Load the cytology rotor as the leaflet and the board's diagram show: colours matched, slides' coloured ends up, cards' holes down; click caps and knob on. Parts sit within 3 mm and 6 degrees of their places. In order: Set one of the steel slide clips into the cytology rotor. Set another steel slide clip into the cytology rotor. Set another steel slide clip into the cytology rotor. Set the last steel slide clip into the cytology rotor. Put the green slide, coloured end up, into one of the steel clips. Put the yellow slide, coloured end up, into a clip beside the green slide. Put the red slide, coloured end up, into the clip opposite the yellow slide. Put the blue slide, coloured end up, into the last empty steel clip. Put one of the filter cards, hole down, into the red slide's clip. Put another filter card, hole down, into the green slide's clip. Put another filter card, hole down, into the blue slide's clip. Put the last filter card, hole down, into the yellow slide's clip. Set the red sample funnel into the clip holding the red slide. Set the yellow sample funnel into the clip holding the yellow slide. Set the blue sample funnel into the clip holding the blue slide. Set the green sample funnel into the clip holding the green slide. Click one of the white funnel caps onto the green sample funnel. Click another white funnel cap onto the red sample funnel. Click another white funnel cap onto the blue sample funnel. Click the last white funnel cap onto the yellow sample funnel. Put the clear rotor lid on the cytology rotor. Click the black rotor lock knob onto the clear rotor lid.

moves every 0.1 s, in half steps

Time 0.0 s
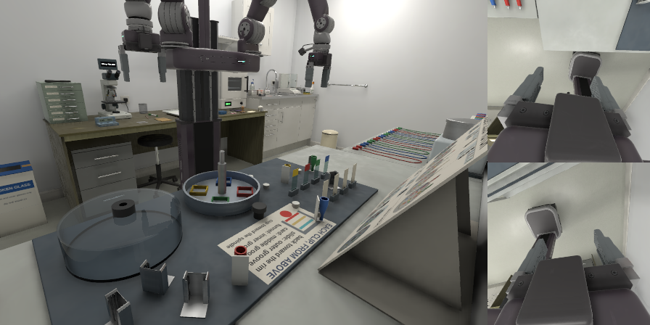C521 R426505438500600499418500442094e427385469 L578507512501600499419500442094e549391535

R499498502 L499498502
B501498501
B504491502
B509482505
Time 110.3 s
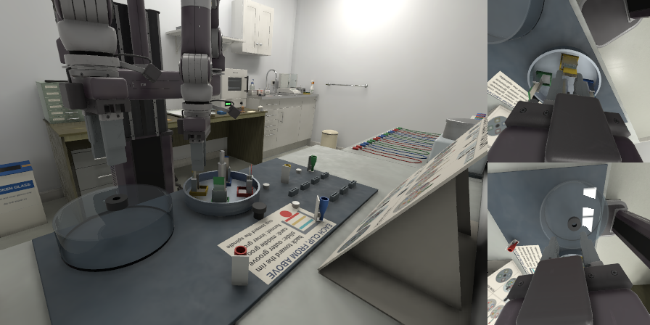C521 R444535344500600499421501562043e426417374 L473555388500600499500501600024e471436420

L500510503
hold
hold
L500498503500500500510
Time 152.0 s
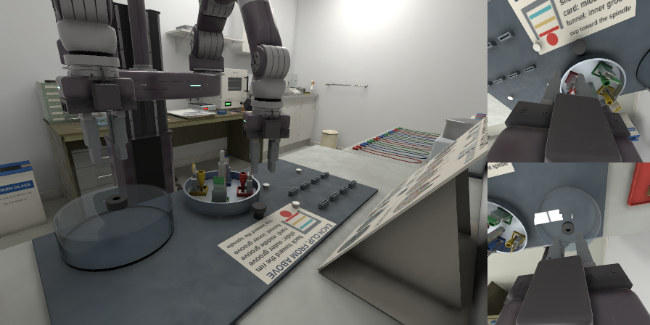C521 R445535343500600500430500429028e426417374 L516552377499600500403499474031e494442419

L603564507500470500500
L591562506501474498500
L575558505500480497500
L549540503498486496500
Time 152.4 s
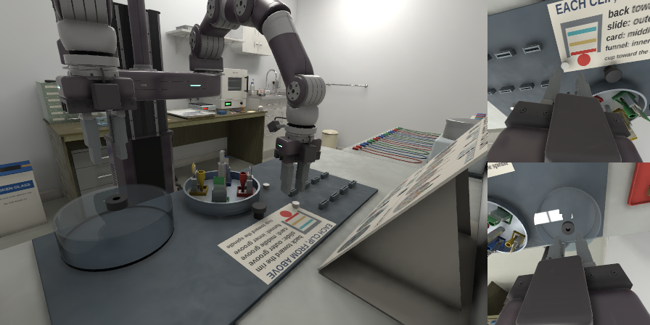C521 R444535344500600500430500429028e426417374 L534565377499600500409499458031e506458419

L520518502498494499500
hold
hold
hold
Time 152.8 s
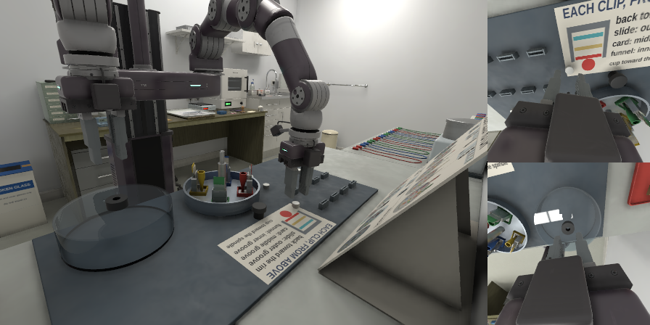C521 R444535344500600500430500429028e426417374 L535566377499600500410499457031e508461419

hold
L500512503498500499500
L499526504
L498532503
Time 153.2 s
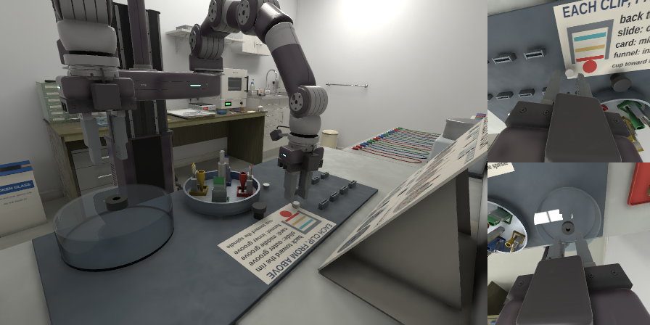C521 R444535344500600500430500429028e426417374 L535570378500600500410500457031e508463419

L499526502
L498514503
hold
hold
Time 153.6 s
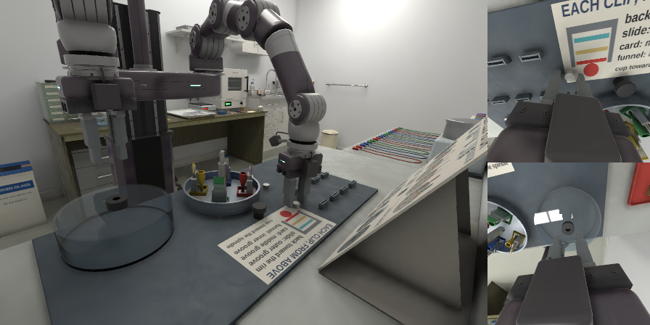C521 R444535344500600500430500429028e426417374 L535573378500600499410500457031e508466419

L499498502
L499500502498500499479
hold
L500498503500500500500
hold
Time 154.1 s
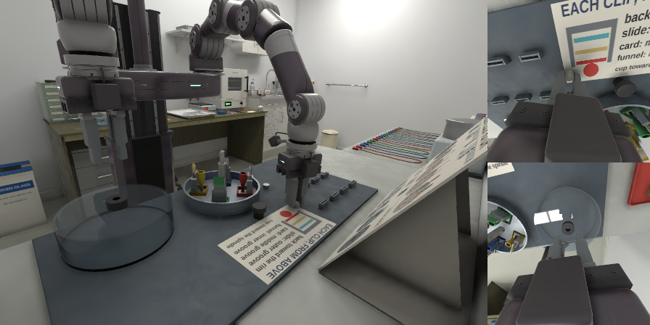C521 R444535344500600500430500429028e426417374 L535573378500600499410500457017e508466419

L499494502
L492476501500502500493
L482456502500506500500
L457444501500512500500
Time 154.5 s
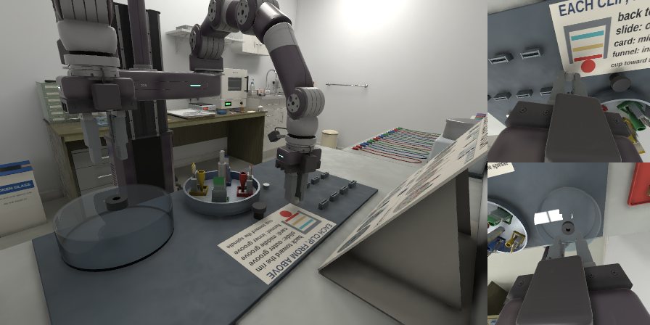C521 R445535343500600500430500429028e426417374 L533568377500600499409500459017e507461419

L431440500500518500500
L412436499502524501500
L402436499502526501500
L398438501502528501500
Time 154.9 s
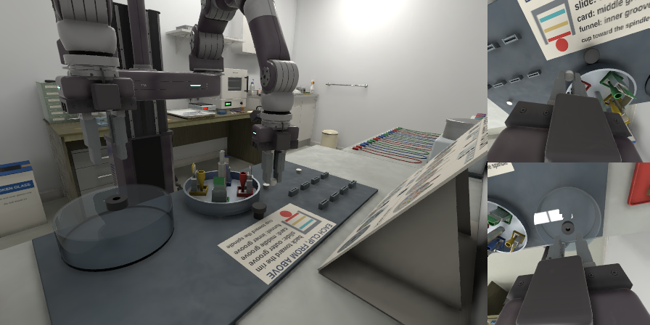C521 R444535344500600500430500429028e426417374 L516555377501600499404501473017e496446419

L398442501502528501500
L395452499502528501500
L397468500502528501500
L420504502502522501500
